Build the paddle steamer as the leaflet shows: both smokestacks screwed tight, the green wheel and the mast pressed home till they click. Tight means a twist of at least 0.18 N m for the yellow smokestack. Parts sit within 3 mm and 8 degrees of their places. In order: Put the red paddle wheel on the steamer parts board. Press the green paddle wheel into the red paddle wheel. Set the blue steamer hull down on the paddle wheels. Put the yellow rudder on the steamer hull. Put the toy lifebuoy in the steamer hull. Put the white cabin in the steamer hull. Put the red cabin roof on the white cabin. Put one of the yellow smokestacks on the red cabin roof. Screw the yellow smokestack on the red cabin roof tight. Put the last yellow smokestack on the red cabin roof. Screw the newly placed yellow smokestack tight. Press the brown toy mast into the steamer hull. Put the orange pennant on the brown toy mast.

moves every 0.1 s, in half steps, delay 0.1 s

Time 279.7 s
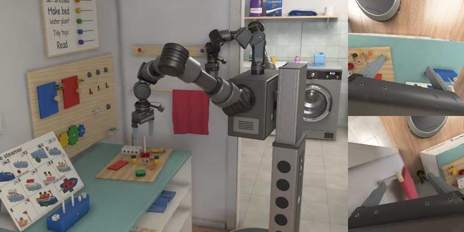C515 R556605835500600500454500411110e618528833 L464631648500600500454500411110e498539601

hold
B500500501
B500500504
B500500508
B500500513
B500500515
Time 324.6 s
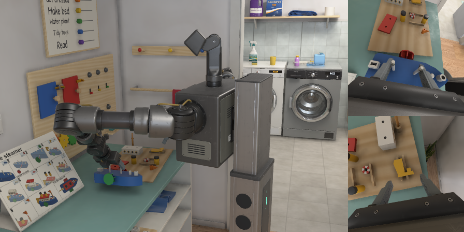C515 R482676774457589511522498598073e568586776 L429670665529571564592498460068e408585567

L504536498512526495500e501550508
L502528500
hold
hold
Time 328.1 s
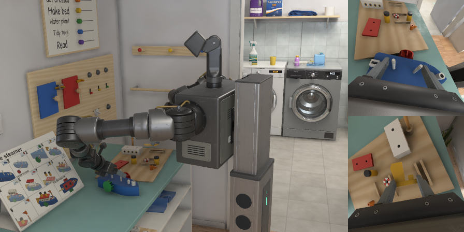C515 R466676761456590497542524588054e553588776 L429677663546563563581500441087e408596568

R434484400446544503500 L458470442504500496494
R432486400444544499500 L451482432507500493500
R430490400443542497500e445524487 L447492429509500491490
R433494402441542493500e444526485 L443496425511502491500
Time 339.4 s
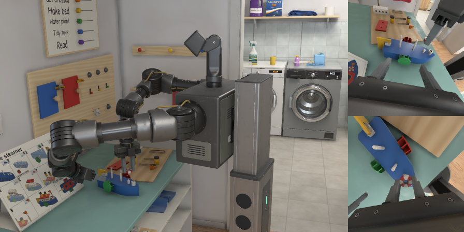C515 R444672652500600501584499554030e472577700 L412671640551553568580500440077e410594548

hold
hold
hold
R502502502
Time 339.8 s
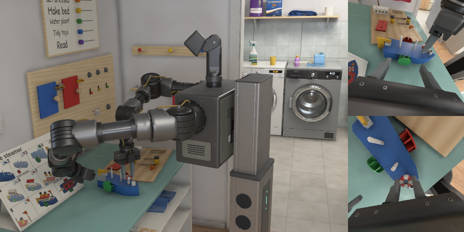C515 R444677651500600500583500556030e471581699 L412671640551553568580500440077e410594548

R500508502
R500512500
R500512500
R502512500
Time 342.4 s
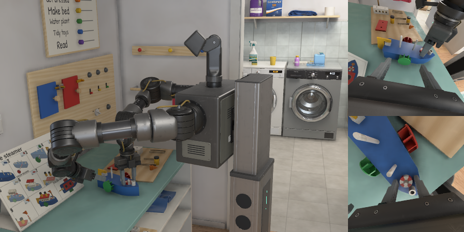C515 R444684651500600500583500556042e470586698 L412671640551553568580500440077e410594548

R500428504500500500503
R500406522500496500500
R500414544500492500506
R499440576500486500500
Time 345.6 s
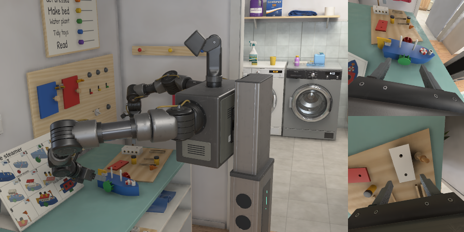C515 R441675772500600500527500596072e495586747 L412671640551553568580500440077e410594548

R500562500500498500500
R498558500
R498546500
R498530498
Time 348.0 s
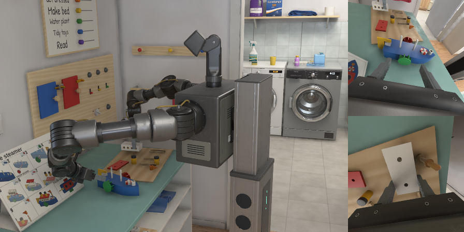C515 R440681771500600500526500597055e494591746 L412671641551553568580500440077e410594548

R495458402498510500500
R494472390500510500500
R495480384500510498500
R493480380500510500500
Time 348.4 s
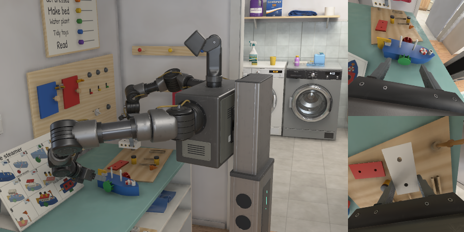C515 R440674756500600500532500595055e497583749 L412671640551553568580500440077e410594548

R493480380498512500500e482484480
R493482380498512500500e475476470
R493482382498510498500e468474461
R493482380500510498500e463478453
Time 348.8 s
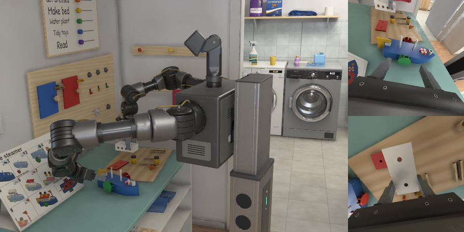C515 R438670730500600500539500592055e494579746 L412671640551553568580500440077e410594548

R493480380500510500500e463474449
R495482382500512500500e463478445
R495480382500512500500e462482441
R493482382498510500500e462488437
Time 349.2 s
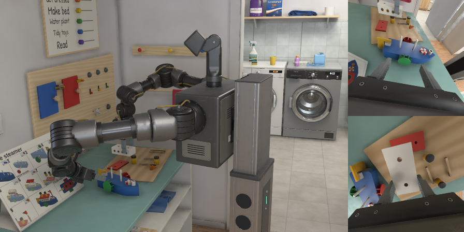C515 R437666710500600501545499589055e487575736 L412671640551553568580500440077e410594548

R491480380498510500500e463476429
R493480382500510500500e462478421
R493480380500512500500e464482417
R495482382500510500500
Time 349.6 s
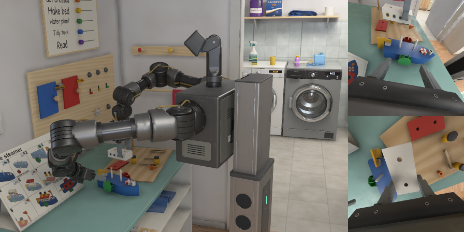C515 R436662684500600501552500585055e480571722 L412671640551553568580500440077e410594548

R493482384498510500500
R494484390500510500500e476484410
R494506418500508500500e481492425
R498528452500504500500
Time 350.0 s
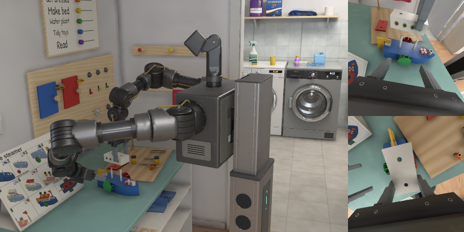C515 R434659662500600500558499581055e474569706 L412671640551553568580500440077e410594548

R500532482
R500516496
hold
hold
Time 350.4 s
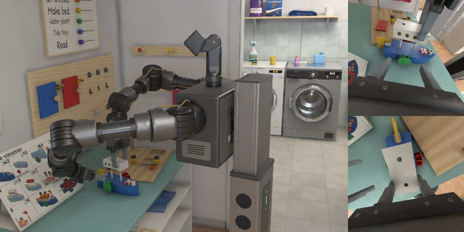C515 R434664658500600500559500581055e473571700 L412671641551553568580500440077e410594548

hold
R500502500
R500506502
R500508502
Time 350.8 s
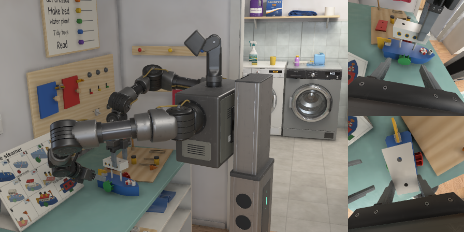C515 R434664658500600500559500581055e473571700 L412671640551553568580500440077e410594548

R500508500
R500508500
R500510500
R500510500
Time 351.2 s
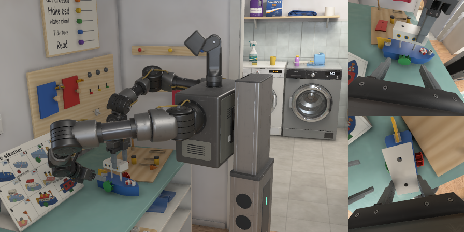C515 R434666658500600500559500581055e472572700 L412671640551553568580500440077e410594548

R500510500
R500506500
hold
hold
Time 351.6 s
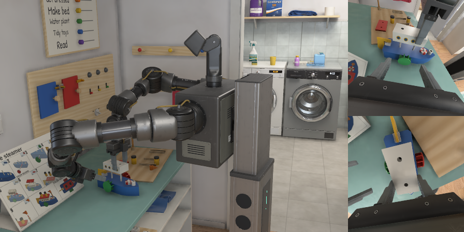C515 R434668658500600500559500581055e472574700 L412671640551553568580500440077e410594548

R502520500500498502500
R502540500
R502554500
R500554500
R500542500
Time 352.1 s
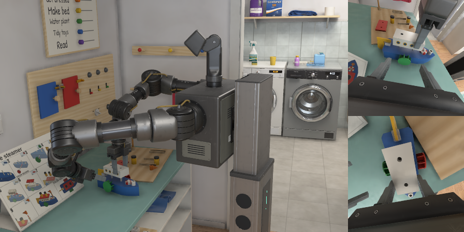C515 R434674658500600500558500581055e471578700 L412671640551553568580500440077e410594548

R500528500
R500512500
hold
hold
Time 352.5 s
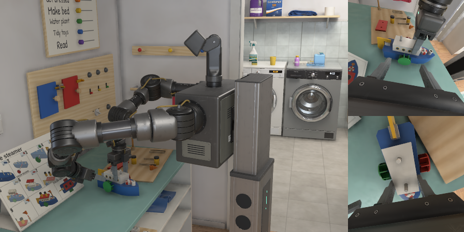C515 R434680658500600500558500581055e471583699 L412671640551553568580500440077e410594548

R500502500500500500511
hold
hold
hold
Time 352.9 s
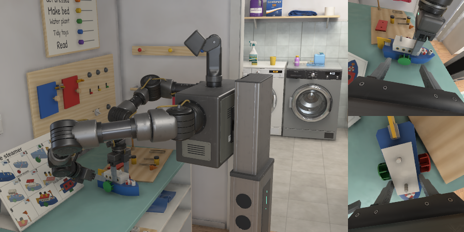C515 R434680658500600500558500581066e471583699 L412671640551553568580500440077e410594548

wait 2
R500464502
R499430508500504500500
R493420535500518500500
R490442565500536500504
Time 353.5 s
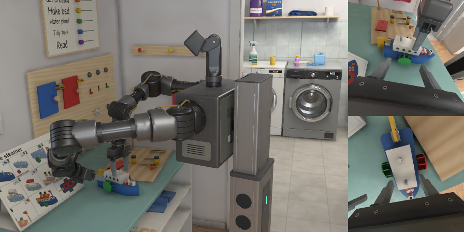C515 R434672659499600500560500580066e471579700 L412671640551553568580500440077e410594548

R483470596500554500500
R478490611498562500506e523496570
R477500619498566500500
R479500616500566500500
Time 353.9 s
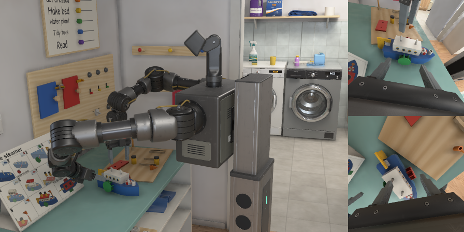C515 R430667677499600500584501555072e475575711 L412671640551553568580500440077e410594548

R479502614500566498500
R478504613500564498500
R478512609500562500500
R482522604502562500503
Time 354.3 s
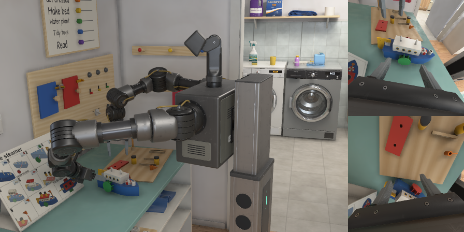C515 R426667699500600499599500514072e479577722 L412671640551553568580500440077e410594548

R483534596502560500500
R482542588502556500500
R484548582502552500500
R485546576500550500500
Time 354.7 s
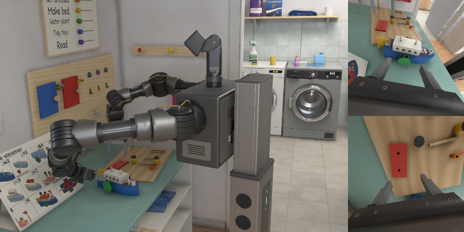C515 R423673716500600500598499479075e480584725 L412671640551553568580500440077e410594548

R491530551500534502500
R496512522
hold
hold
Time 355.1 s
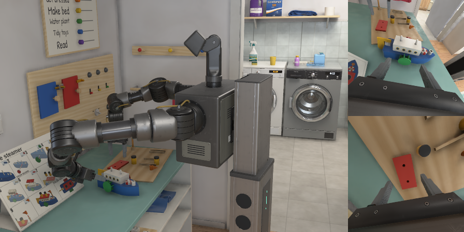C515 R421679726500600499590500456075e479591725 L412671640551553568580500440077e410594548

hold
hold
R500522500
R500544498
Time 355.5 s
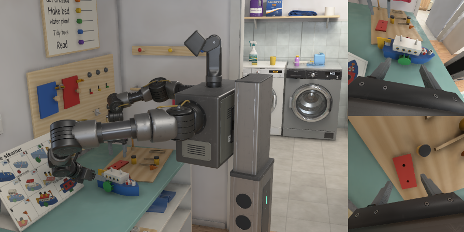C515 R421679726500600500590500457075e479591725 L412671640551553568580500440077e410594548

R500560498
R498558498
R498546500
R500530500
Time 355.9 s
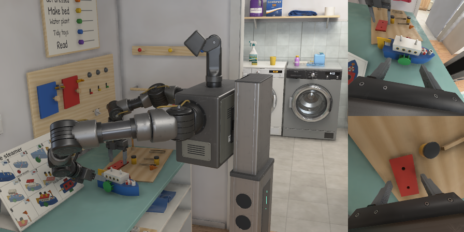C515 R421690726500600500590500457075e478598722 L412671640551553568580500440077e410594548

R500514500
hold
hold
R500500500500500500460
R500500500500500500460
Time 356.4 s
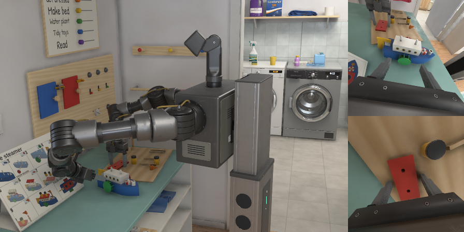C515 R421693726500600500590500457075e478601720 L412671640551553568580500440077e410594548

R500500500500500500460
R500500500500500500460
R500500500500500500490
R500500500500500500490
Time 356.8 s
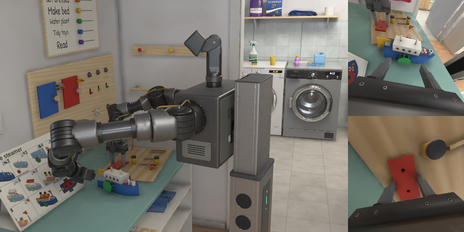C515 R420693726500600500590500457057e478601720 L412671640551553568580500440077e410594548

R500500500500500500490
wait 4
R502464498
R501428492500494500500
R503402472500476500500
R509406443500456498500e503418512
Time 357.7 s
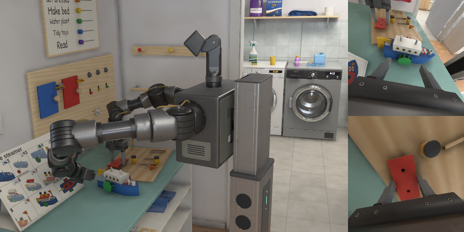C515 R420687725500600500591500458057e479596723 L412671640551553568580500440077e410594548

R511410423500440498500e502416500
R512418415500434498500
R513434406500432500500
R512448396500430500500
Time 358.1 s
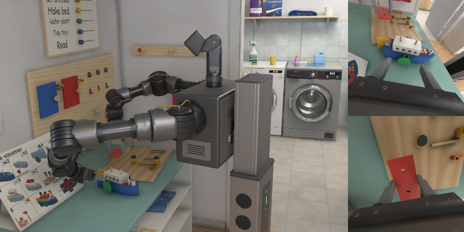C515 R422669712500600500600500491057e479581724 L412671640551553568580500440077e410594548

R514470388498432498500
R515484380498432498500
R515496380500434500500
R515498380500434500500
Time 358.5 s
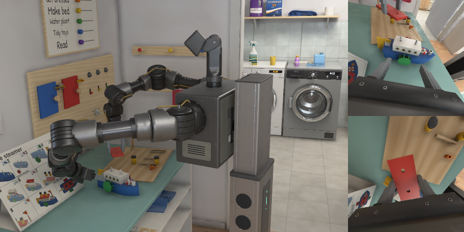C515 R424662694500600500595500532057e477573717 L412671640551553568580500440077e410594548

R515500380500434500500
R515504384498438500500
R512522416498454500500e487500447
R508538453498474500500e489516465
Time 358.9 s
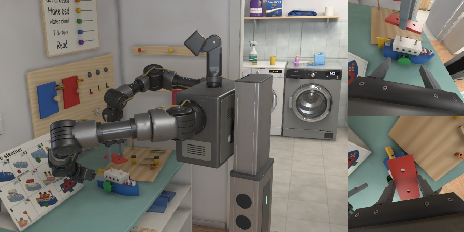C515 R428662669500600500569500573057e473571704 L412671640551553568580500440077e410594548

R502534484500490500500
hold
R500502500500500500500
hold
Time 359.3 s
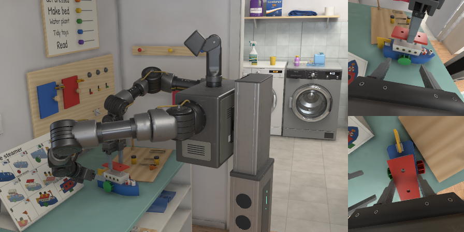C515 R428668662500600500559500581057e472574699 L412671641551553568580500440077e410594548

hold
R500502502
R500506502
R500510502
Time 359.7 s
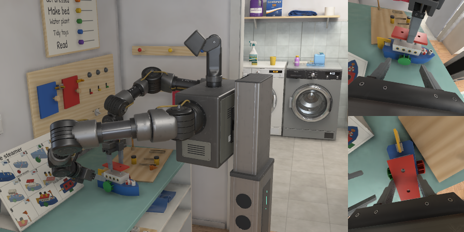C515 R429668662500600500559500580057e472574699 L412671640551553568580500440077e410594548

R500510500
R500512500
R500512500
R502512500
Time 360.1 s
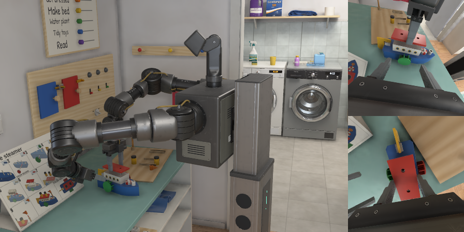C515 R429670662500600500559500580057e472575699 L412671640551553568580500440077e410594548

R502512500
R500512500
R500512500
R500510500
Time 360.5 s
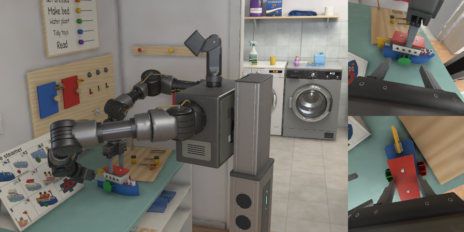C515 R429673662500600500559500580057e471577699 L412671640551553568580500440077e410594548

R500512500
R500512500
R500512500
R502508502
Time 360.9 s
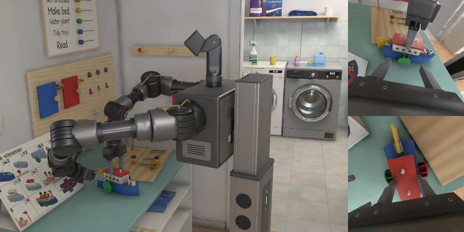C515 R429675662500600500559500580057e471579698 L412671640551553568580500440077e410594548

R502506502
hold
hold
R500500500
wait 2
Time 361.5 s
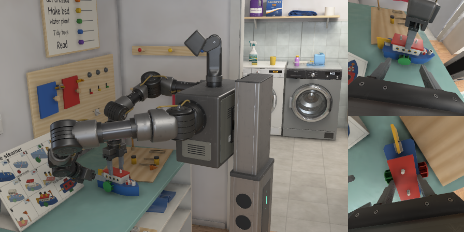C515 R429675662500600500559500580057e471579698 L412671640551553568580500440077e410594548

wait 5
R500500500500500500511
R502502500
R502506502
hold
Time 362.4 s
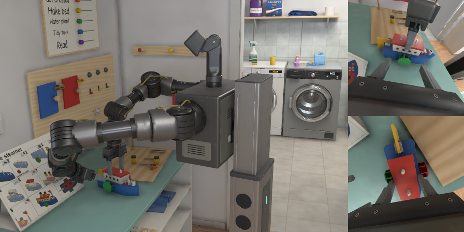C515 R428675662500600500559500580062e471579698 L412671640551553568580500440077e410594548

hold
hold
R500462500
R501430508500500500496
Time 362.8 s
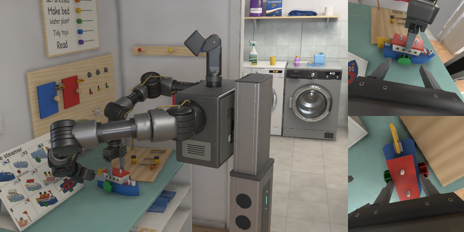C515 R429676662500600500559500580068e471580699 L412671640551553568580500440077e410594548

R505428536500504500500
R514454569500510498491
R519486599500516498500
R521508613500518500495
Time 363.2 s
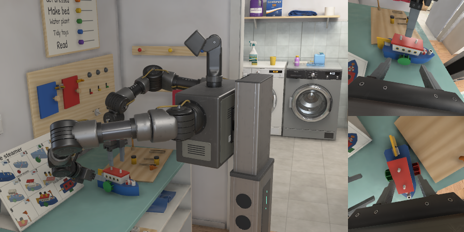C515 R429665666500600500561500580059e474572705 L412671640551553568580500440077e410594548

R521520619500518500500
R521520615500516500497
R521520613500516500500e537506577
R521520613500516500500e539508573
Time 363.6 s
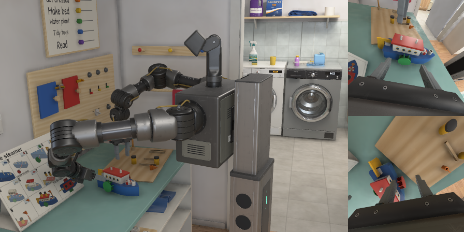C515 R433666688500600500569500572050e480573722 L412671640551553568580500440077e410594548

R520518611500518500500e538506565
R518518607500516500496
R517518601500516500500
R517518599502514500500
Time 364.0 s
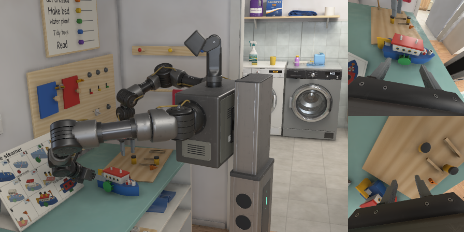C515 R437671712500600499578500563047e487574735 L412671640551553568580500440077e410594548

R519516595502514500500
R516514587502514500500
R512510559500510500500
R504504526
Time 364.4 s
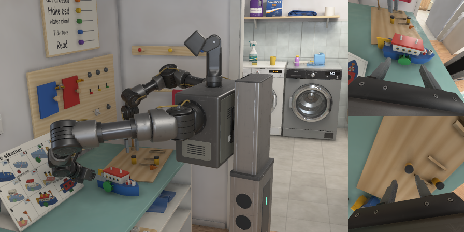C515 R440674728501600500583500556047e493577744 L412671640551553568580500440077e410594548

hold
hold
hold
R500522500
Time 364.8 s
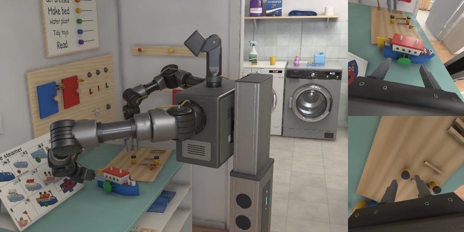C515 R441675733501600500584500554047e495577745 L412671640551553568580500440077e410594548

R500544500
R500560498500500502500
R498558498
R498544498
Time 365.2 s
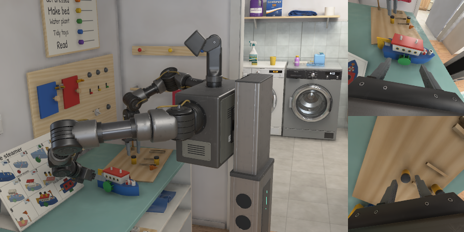C515 R441681733500600500584500554047e494582745 L412671640551553568580500440077e410594548

R500528500
R502514500
R500506500
hold
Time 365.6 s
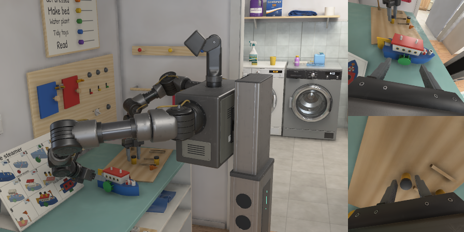C515 R441688733500600500584500554047e493587745 L412671640551553568580500440077e410594548

R500500500500500500460
R500500500500500500460
R500500500500500500460
hold
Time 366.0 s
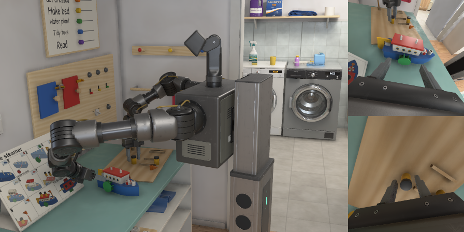C515 R441688733500600500584500554038e493587745 L412671640551553568580500440077e410594548

R500500500500500500469
hold
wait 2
R500464496500494500500
R497432488500486500500e504444500
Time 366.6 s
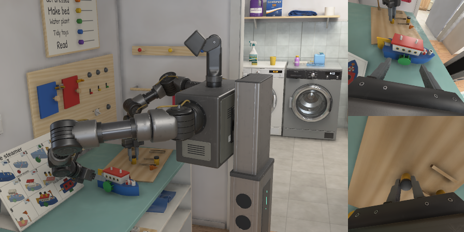C515 R441688733500600500584500554026e493587744 L412671640551553568580500440077e410594548

R491426473500464500500e495436486
R490452455500444498500
R487474447500432498500
R485480445500430500500
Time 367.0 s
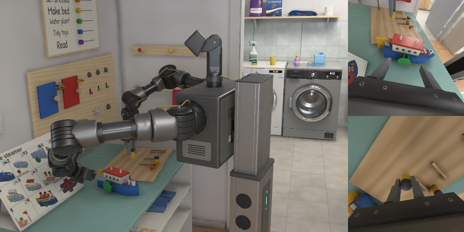C515 R439676727500600500567500574026e492577742 L412671640551553568580500440077e410594548

R485482445500428500500
R485482445500430500500
R485482445500430500500e481488470
R485484445498432500500
